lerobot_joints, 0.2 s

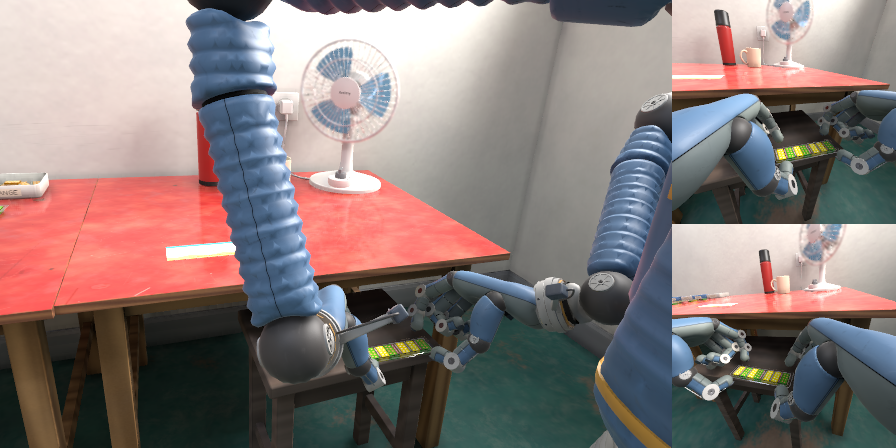R joints 71 2 45 108 -13 76 -15, 442 204 436, 16 63 -76, 98 0 20, 29, tips 29 37 178, 30 113 180, 10 70 120, -18 65 107. L joints 94 36 -7 116 -62 73 21, 442 327 436, 16 -59 -79, -98 0 -20, 28, tips 29 -37 178, 30 -113 180, 11 -70 119, -19 -65 106. Torso joints 25. Camera -158 645 926, 87 -36 -35, -36 -93 6
{"right_j1.pos": 70.7, "right_j2.pos": 1.7, "right_j3.pos": 44.5, "right_j4.pos": 108.1, "right_j5.pos": -13.4, "right_j6.pos": 76.2, "right_j7.pos": -15.0, "right_grip.pos": 19, "right_thumb_x.pos": 29.3, "right_thumb_y.pos": 36.7, "right_thumb_z.pos": 178.3, "right_index_x.pos": 29.9, "right_index_y.pos": 113.2, "right_index_z.pos": 179.8, "right_middle_x.pos": 10.4, "right_middle_y.pos": 70.2, "right_middle_z.pos": 120.0, "right_ring_x.pos": -18.3, "right_ring_y.pos": 64.6, "right_ring_z.pos": 106.9, "left_j1.pos": 94.1, "left_j2.pos": 36.4, "left_j3.pos": -7.4, "left_j4.pos": 115.9, "left_j5.pos": -62.3, "left_j6.pos": 73.1, "left_j7.pos": 21.2, "left_grip.pos": 18, "left_thumb_x.pos": 29.2, "left_thumb_y.pos": -37.2, "left_thumb_z.pos": 177.7, "left_index_x.pos": 30.3, "left_index_y.pos": -112.7, "left_index_z.pos": 180.0, "left_middle_x.pos": 10.6, "left_middle_y.pos": -70.3, "left_middle_z.pos": 119.4, "left_ring_x.pos": -18.6, "left_ring_y.pos": -64.7, "left_ring_z.pos": 106.0, "t1.pos": 24.6}

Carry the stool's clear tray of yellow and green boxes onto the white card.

{"right_j1.pos": 71.2, "right_j2.pos": 2.3, "right_j3.pos": 45.5, "right_j4.pos": 107.8, "right_j5.pos": -10.9, "right_j6.pos": 72.7, "right_j7.pos": -14.3, "right_grip.pos": 19, "right_thumb_x.pos": 29.0, "right_thumb_y.pos": 36.6, "right_thumb_z.pos": 178.5, "right_index_x.pos": 30.0, "right_index_y.pos": 113.3, "right_index_z.pos": 179.8, "right_middle_x.pos": 10.4, "right_middle_y.pos": 70.2, "right_middle_z.pos": 119.4, "right_ring_x.pos": -18.2, "right_ring_y.pos": 64.6, "right_ring_z.pos": 107.0, "left_j1.pos": 95.4, "left_j2.pos": 35.1, "left_j3.pos": -8.0, "left_j4.pos": 115.3, "left_j5.pos": -62.1, "left_j6.pos": 69.5, "left_j7.pos": 24.8, "left_grip.pos": 19, "left_thumb_x.pos": 29.3, "left_thumb_y.pos": -37.3, "left_thumb_z.pos": 177.7, "left_index_x.pos": 30.2, "left_index_y.pos": -113.1, "left_index_z.pos": 180.1, "left_middle_x.pos": 10.6, "left_middle_y.pos": -69.9, "left_middle_z.pos": 119.5, "left_ring_x.pos": -18.6, "left_ring_y.pos": -65.0, "left_ring_z.pos": 106.3, "t1.pos": 24.6}
